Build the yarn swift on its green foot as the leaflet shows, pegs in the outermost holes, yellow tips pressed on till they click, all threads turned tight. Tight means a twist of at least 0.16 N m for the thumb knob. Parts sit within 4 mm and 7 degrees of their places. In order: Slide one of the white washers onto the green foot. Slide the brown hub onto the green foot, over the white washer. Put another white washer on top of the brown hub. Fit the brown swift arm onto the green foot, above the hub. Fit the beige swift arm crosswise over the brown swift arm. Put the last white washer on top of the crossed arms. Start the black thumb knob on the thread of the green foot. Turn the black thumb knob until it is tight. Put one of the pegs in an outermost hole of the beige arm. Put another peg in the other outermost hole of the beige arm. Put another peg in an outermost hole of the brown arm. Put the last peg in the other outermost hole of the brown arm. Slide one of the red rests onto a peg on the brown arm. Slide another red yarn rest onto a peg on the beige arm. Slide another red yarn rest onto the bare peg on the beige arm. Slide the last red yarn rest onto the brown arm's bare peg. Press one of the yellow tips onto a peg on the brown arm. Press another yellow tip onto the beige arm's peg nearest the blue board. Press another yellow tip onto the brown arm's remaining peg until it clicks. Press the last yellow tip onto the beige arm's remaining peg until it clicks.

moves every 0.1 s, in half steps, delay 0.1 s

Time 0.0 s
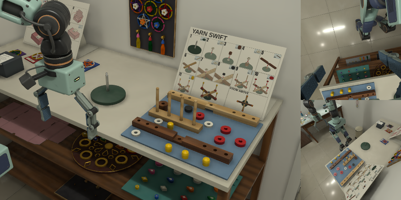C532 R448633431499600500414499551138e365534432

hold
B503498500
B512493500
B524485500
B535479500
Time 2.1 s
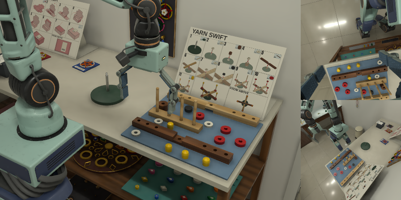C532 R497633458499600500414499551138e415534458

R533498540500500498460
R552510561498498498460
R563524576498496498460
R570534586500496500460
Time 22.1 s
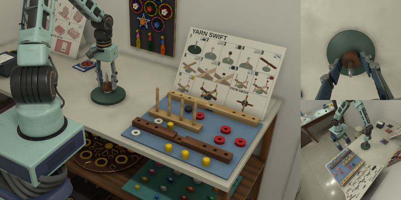C532 R453689587500600500409500542054e418559533

R504410494
R516424467
R528452438
R537486417
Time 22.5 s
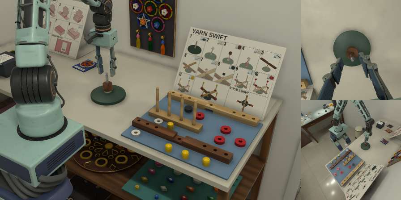C532 R454672584501600500409500542046e417551523

R540510409
R544522407
R544522407e518484473
R542522405e518486473
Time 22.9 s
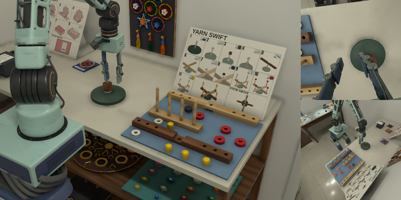C532 R463672566500600500409500542046e421544513

R542520405e522488472
R544520405
R544520405
R542522405
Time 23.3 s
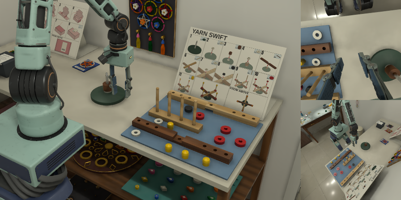C532 R472676545500600501409500542046e426542507

R542522407
R540528409
R537534415
R526540440
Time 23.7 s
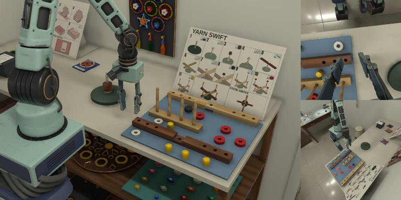C532 R481681525500600501409499542046e434541503

R514540471
R503526490
hold
R500500500
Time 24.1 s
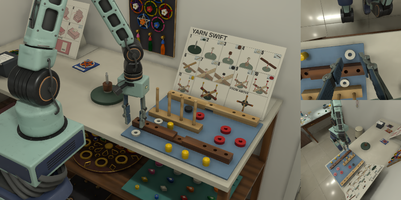C532 R485689517500600500409500542046e442543505

hold
R502504500
R502522500
R502540500
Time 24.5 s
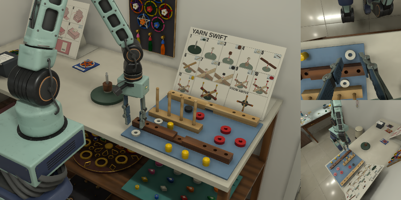C532 R485689516500600500409500542046e442544505

R502546500
R500538500
R500522500
R500508500500500500500
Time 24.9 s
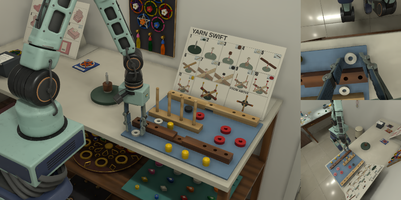C532 R485698516500600500409500542046e449548509

hold
hold
R500498500500500500483
hold
